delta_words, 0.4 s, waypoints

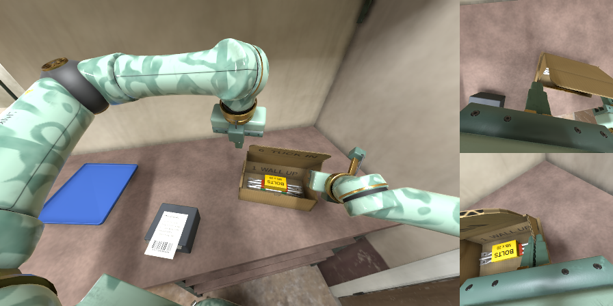R 280 391 303, 15 67 73, 97 3 -23, 2. L 25 266 324, 6 94 33, 99 -1 -17, 0. Base. Head 15 43. Camera 1379, 0 68 73, 100 0 0

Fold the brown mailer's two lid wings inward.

R right 1 down 2 tipnear 1 tipleft 1 close 2 L right 60 up 16 away 24 tipnear 16 cw 1 tipleft 3 B500500500 E504499
